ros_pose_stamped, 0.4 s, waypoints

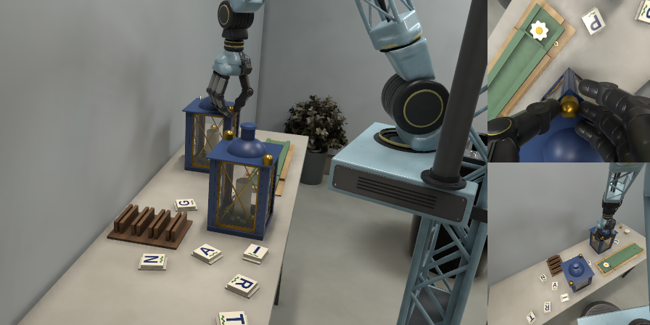R 610 -51 236, 0 0 -100, 55 83 0, 22, tips 0 -23 176, 30 21 178, 0 23 179, -30 21 178. Camera -131 1209 651, 44 -81 -38, -87 -50 7
pose: {position: {x: 0.6097, y: -0.0510, z: 0.2358}, orientation: {x: 0.287, y: 0.958, z: 0.000, w: 0.001}}
gripper: {position: 0.0220}
thumb: {thumb_x: 0.0000, thumb_y: -0.0228, thumb_z: 0.1761}
index: {index_x: 0.0303, index_y: 0.0206, index_z: 0.1781}
middle: {middle_x: 0.0000, middle_y: 0.0225, middle_z: 0.1786}
ring: {ring_x: -0.0303, ring_y: 0.0207, ring_z: 0.1780}

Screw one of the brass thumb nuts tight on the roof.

pose: {position: {x: 0.6099, y: -0.0515, z: 0.2356}, orientation: {x: 0.333, y: 0.943, z: 0.000, w: 0.001}}
gripper: {position: 0.0190}
thumb: {thumb_x: 0.0000, thumb_y: -0.0220, thumb_z: 0.1752}
index: {index_x: 0.0303, index_y: 0.0217, index_z: 0.1777}
middle: {middle_x: 0.0000, middle_y: 0.0197, middle_z: 0.1777}
ring: {ring_x: -0.0303, ring_y: 0.0212, ring_z: 0.1781}
